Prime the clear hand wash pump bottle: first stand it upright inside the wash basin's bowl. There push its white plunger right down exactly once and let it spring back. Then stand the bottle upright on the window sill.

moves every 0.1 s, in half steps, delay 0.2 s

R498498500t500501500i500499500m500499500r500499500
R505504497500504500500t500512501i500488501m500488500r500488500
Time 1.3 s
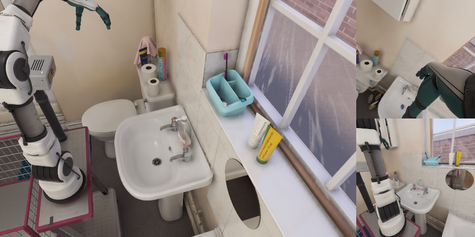C546 R416612492500600500596500528096t515488623i521606624m504606625r487607622e382597394

R519516492500508500500t500512501i500486501
R536530486500514500500t500514501i500487500m500488500r500489500
R553544482500522498500t500513500i500488500m500488500r500488500
R569556478500528498500t500506500i500495500m500488500r500488500
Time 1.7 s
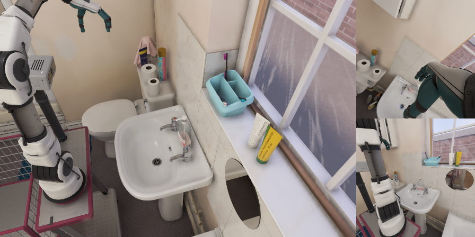C546 R419615491500600500597500525080t515499624i521593625m504595625r488595622e382597393

R577562477500532498500t500505500i500495500m500495500r500496500
R582566473500532498500t500501500i500499500m500501500r500497500
R582566473500532498500t500509500i500495500m500499500
R580566474500532498500t500499500i500499500m500499500
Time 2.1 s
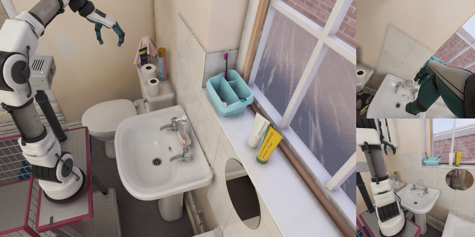C546 R435628486501600500600499503061t515509624i521584625m504584625r488585622e383597392

R580566474500534498500t500509500i500494500m500495500
R582566473500534498500t500499500i500501500m500498500
R582568473500534498500t500499500
R582566473500532498500
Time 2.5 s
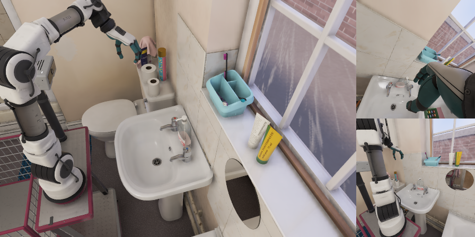C546 R453643481501600499598499479051t515514625i521580625m504582625r488583622e385597396

R580566474500532498500
R580566474500532498500
R580564474500532498500
R582566473500532498500
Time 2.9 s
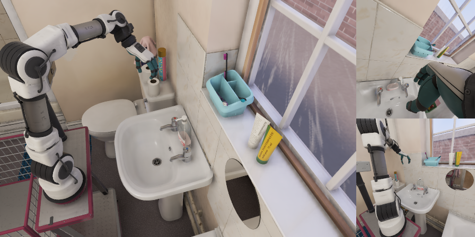C546 R471658475501600499590498456055t515512625i521582625m504582625r488583622e391599404

R580564474500532498500
R582566473500534498500
R582568473500532498500e550534567
R577572479500528498500e551538564
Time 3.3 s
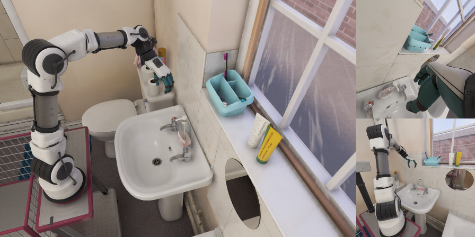C546 R489672469501600498576498435055t515512625i521582625m504582625r488583622e399603416

R564576486500524498500
R551578491500516498500
R540580495500510498500
R529570500
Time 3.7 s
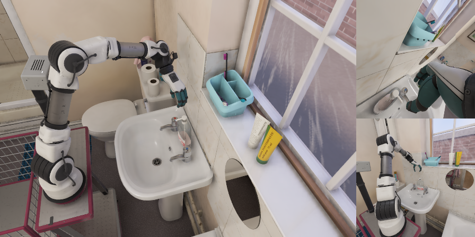C546 R505689465501600497562497421055t515512625i521582625m504582625r488583622e411611429

R517552502
R507532503
R500512502
hold
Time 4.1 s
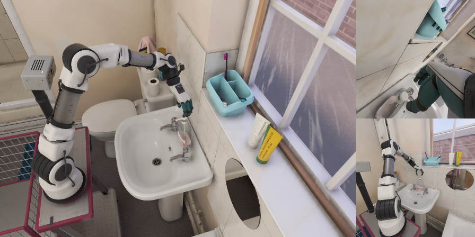C546 R511703465502600497559496420055t515512625i521582625m504582625r488583622e418617436

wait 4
R496494501
hold
hold
R498496498500502500500
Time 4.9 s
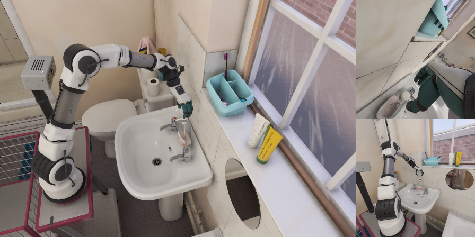C546 R511704465502600497559496420055t515512625i521582625m504582625r488583622e418618436

hold
R500506500t500502500i500499500m500499500r500495500
R500522502t501512499i500494500m500496500
R503538503t500503500i500498500m500499500
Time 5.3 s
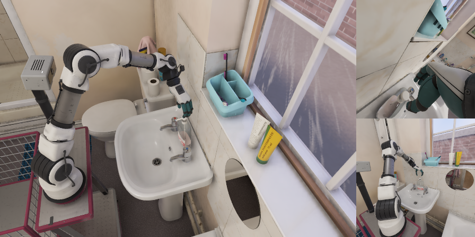C546 R511704465502600497559496419055t515512625i521582625m504582625r488583622e418618437

R503544505t501513498i500492499m500495499
R503546503t499498500i500499500m500498500
R500544502
R498542500t499507500i500490500m500490500r500488500
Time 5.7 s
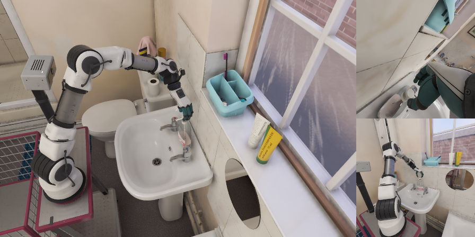C546 R512711466502600497559496419044t516519624i521578625m504579625r488578622e420620439

R498534498t500510500i500488500m500488500
R498524498t500511500i500488500m500488500r500487500
Rt500499500i500499500m500500499r500495500
Rt501506498i500497499m500501499
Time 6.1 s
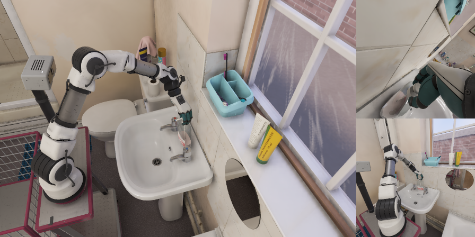C546 R512721466502600497559496419028t515526624i521568625m504569625r488569622e422624443

Rt502516495i499492497m500498498
Rt502518494i499490497m500496499
Rt501513496i500491497
Ri500491497
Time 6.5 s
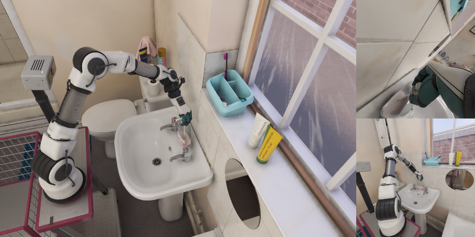C546 R512722466502600497559496419022t515530623i521566625m504567624r488564622e422624443

R496486499t501514496i500488497m500494499r500497500
R491468498t501515496
R476456493500498500500t501516495i499488497m500493498
R458454487500496500500t502518494i499488496
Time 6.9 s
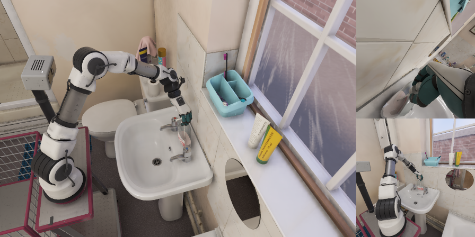C546 R512722466502600497559496419021t515531623i521566625m504567625r488563622e422624443

R436464479500492502500t502521492i499486495m501493497
R414482472498488502500t502524491i499485495m501492497
R401494469498486502500
R397500470499486504500t502524491i499483495m500491497r500499500
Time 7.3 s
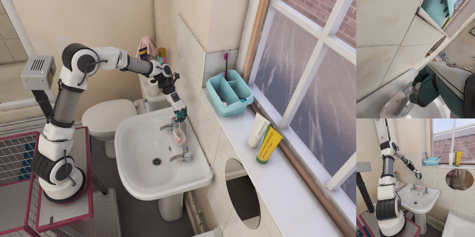C546 R504714464502600497561497421020t515531623i521565625m504566625r488561622e415617437

R403514470499488504500
R414538474498490502500
R430564479498492502500
R454582488498496502500
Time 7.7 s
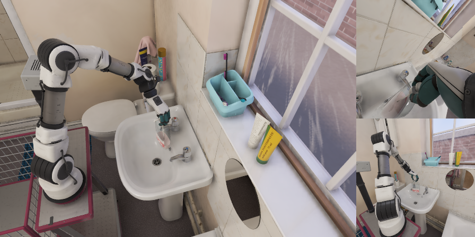C546 R483715457500600497569498428019t515531623i522564626m503566625r488560622e403608427

R472592492
R481590496
R487584497
R491568498
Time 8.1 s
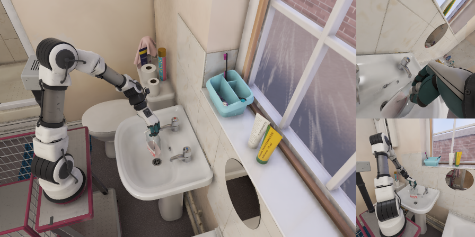C546 R472733454499600496572498431019t515531623i522564626m503566625r488560622e402610432

R495554497
R498542498
R498528498
hold
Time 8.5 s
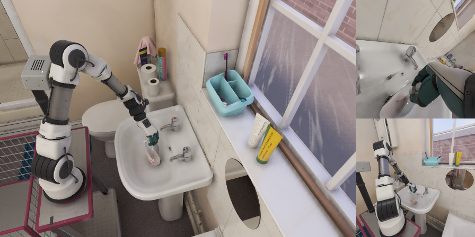C546 R470749454499600496572498431019t515531623i522564626m503566625r488560622e405618444

R500498500
hold
hold
hold
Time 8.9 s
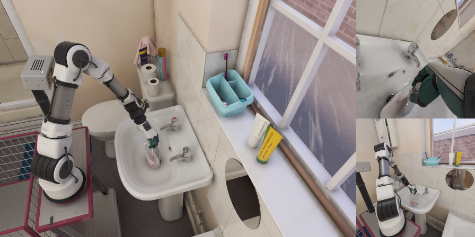C546 R470753454499600496572498430019t515531623i522564626m503566625r488560622e406621447

R498496498
R498500498
R498506500
R498508500
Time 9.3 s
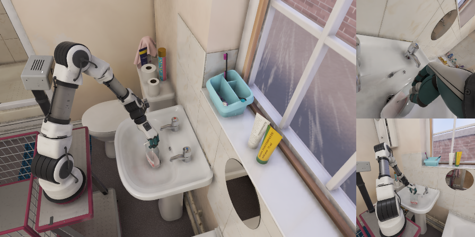C546 R470753454499600496572498430019t515531623i522564626m503566625r488560622e406621447

R498508500t503524491m501490496e510508506
R498496498
R499494496
hold
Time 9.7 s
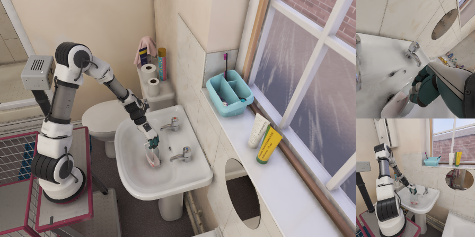C546 R470755454499600496572498431019t515531623i522564626m503565625r488560622e407622448

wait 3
Rt502518494i499489496m501493497
Rt500505499i500497499m500498499
Rt500499500i500501500m500501500r500501500
Rt500497500i500503500m500503500r500504500
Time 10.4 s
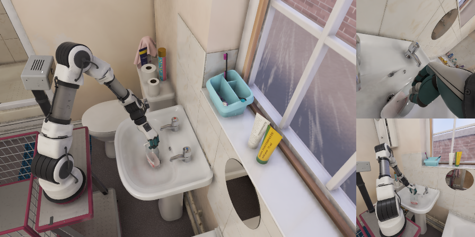C546 R470755454499600496572498430020t515530624i522564626m504566625r488560622e407621448

Rt500495500i500506500m500505500r500507500
Rt500492500i499509500m500508500r500512500
R498498500i499506499m500504500
Rt500496500i499502499
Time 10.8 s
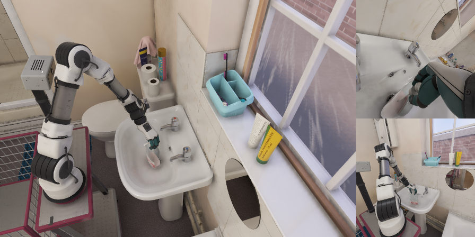C546 R470755454499600496572498430029t515526624i522569626m504570625r488566622e407621448

R498494500t500495500i500504500m500504500r500506500
R498476498m500504500
R498458498
R498442498
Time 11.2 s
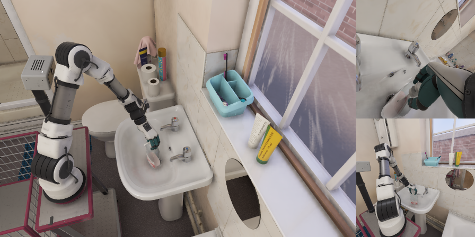C546 R470754454499600496572498430042t515519624i521576625m504576625r488576622e407621448

R500440498500502498500
R503454487497512497500
R507474478496522493500
R510490471496526491500
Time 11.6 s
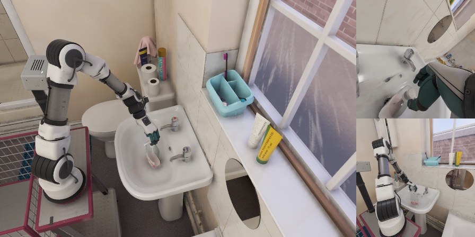C546 R470743453500600496571497429046t515517624i521577625m504577625r488578622e404615440

R510498471494528491500
R509502475494522493500
R505500485497514495500
R502498491
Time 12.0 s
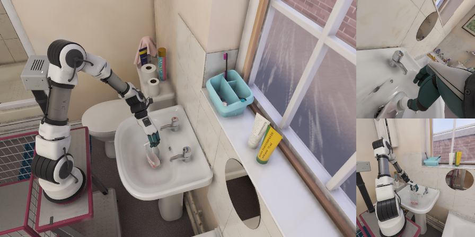C546 R473741447504600492556491417046t515517624i521577625m504577625r488578622e404615440

hold
R498498498500502500500
hold
hold
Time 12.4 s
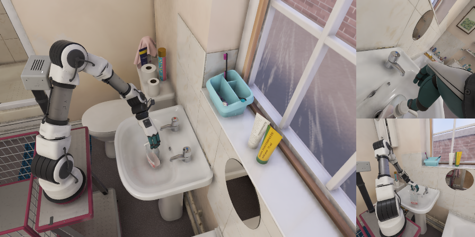C546 R473741446505599491552489415046t515517624i521577625m504577625r488578622e405617442

R500508500
R500520500
R500526500
R498524500
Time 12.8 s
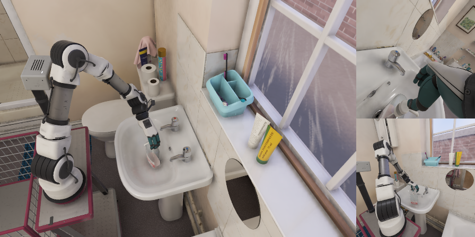C546 R473743446505599491551489415046t515517624i521577625m504577625r488578622e406617443

R498522500t500499501
R498526498
R498518498t501498501
R498512498
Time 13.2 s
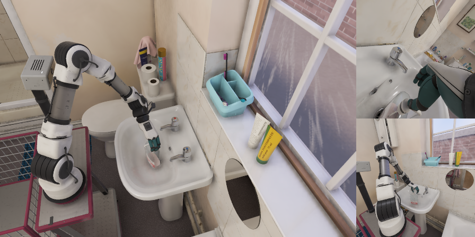C546 R473748446505599491551490415045t514518624i521577625m504577625r488578622e407620446

Rt501497501
hold
Rt502496501
R498508498
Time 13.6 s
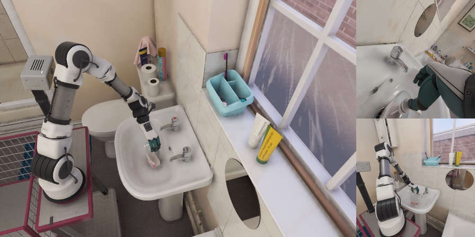C546 R473748446505600492551491415044t514518624i521577625m504577625r488578622e408620446

R498494498
R498480498t502495501
R498472500
R495470507t502496501
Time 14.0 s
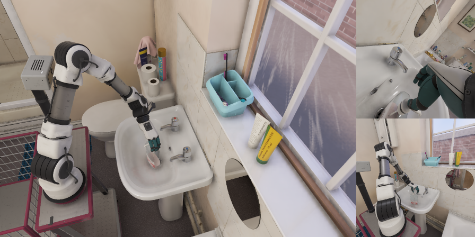C546 R473746446505600492551491415045t515517624i521577625m504577625r488578622e407619445

R488474521t501498500
R483482533t499502499
R483492535
R486498530
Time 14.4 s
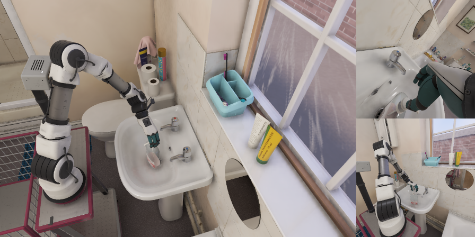C546 R472741449505599491551490415049t516514625i521577625m504577625r488578622e405617443

R491500516
Rt500501500
hold
hold
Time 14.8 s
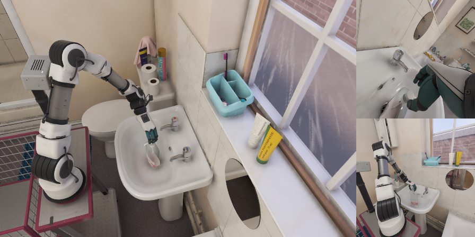C546 R470741454505599491551489415047t515516624i521577625m504577625r488578622e403618445

R498514498
R498532498
R500544500
R500546500t500505500i500494500m500494500r500494500
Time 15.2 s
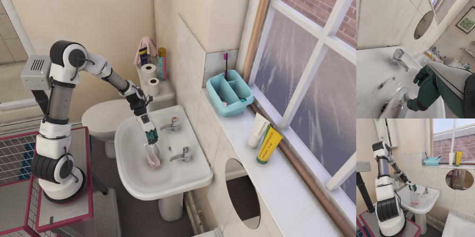C546 R470744454505599491551489415046t515516624i521577625m504577625r488578622e404619446

R498542500t500511500i500488500m500488500r500488500
R498532498t500511500i500488500m500488500r500487500
R498518498t500510500i500489500m500489500
Rt500508500i500497500m501500500r500494500
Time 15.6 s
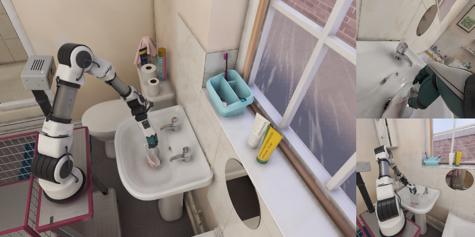C546 R470754454505599491551489415031t515524624i521569626m504569625r487569622e406625452

Rt500504499i500496499m500499499
Rt501514495i499491496m500496497
Rt502519493i499486495m500492497
Rt501515495i499489496m500494498
